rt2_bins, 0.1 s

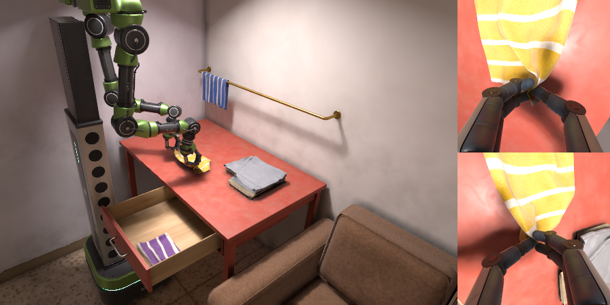R 366 -235 857, 39 3 -92, 92 -1 39, 0, tips 0 -5 142, 12 6 144, -12 9 145. L 352 -12 853, 23 2 -97, -97 -11 -23, 0, tips 0 5 141, 12 -8 144, -12 -9 144. Base. Camera -394 -1556 1747, 53 70 -47, 81 -58 4

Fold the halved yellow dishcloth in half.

0 131 132 135 128 124 129 255 128 128 128 128 128 128 128 128 128 131 133 135 129 122 127 255 128 128 128 128 128 128 128 128 128 128 128 128
